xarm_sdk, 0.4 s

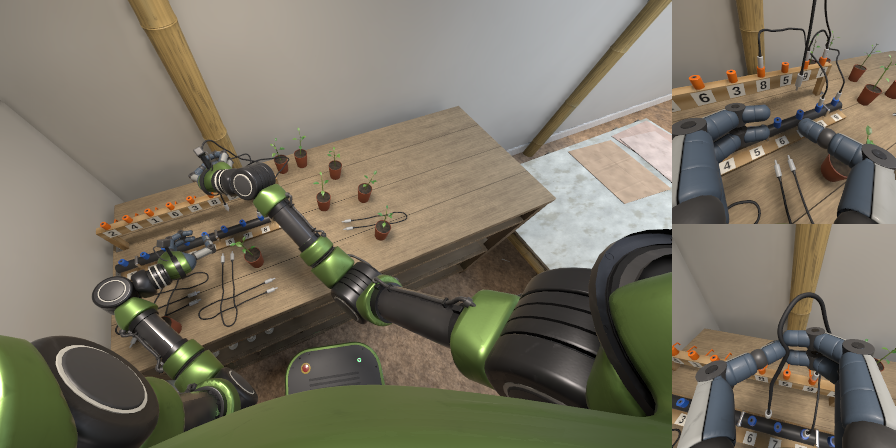R 660 279 1178, 86 41 -32, 46 -88 13, 0, tips 0 -6 130, 12 7 131, -12 8 131. L 507 342 1043, 91 -24 -34, -25 -97 0, 27, tips 0 23 130, 12 -22 131, -12 -22 130. Base. Camera 100 -7 1708, 50 -7 -86, -13 -99 0
right.set_servo_cartesian([659.8, 278.9, 1177.7, 157.9, -70.0, 48.7])
right.set_gripper_position(0)
right.move_thumb(0.0, -6.1, 130.3)
right.move_index(11.5, 7.5, 131.1)
right.move_middle(-11.5, 7.6, 131.3)
left.set_servo_cartesian([506.7, 342.1, 1042.7, 179.5, -69.9, -14.3])
left.set_gripper_position(183)
left.move_thumb(0.0, 22.7, 129.5)
left.move_index(11.5, -21.7, 130.9)
left.move_middle(-11.5, -21.5, 130.4)
base.move(0.0, 0.0, 0.0)

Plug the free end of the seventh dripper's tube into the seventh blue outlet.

right.set_servo_cartesian([660.0, 279.1, 1179.7, 158.5, -70.5, 47.6])
right.set_gripper_position(1)
right.move_thumb(0.0, -0.1, 126.4)
right.move_index(11.5, 2.7, 128.7)
right.move_middle(-11.5, 2.5, 129.2)
left.set_servo_cartesian([506.7, 342.2, 1042.7, 179.5, -69.9, -14.2])
left.move_thumb(0.0, 23.1, 129.4)
left.move_index(11.5, -21.8, 130.9)
left.move_middle(-11.5, -21.6, 130.3)
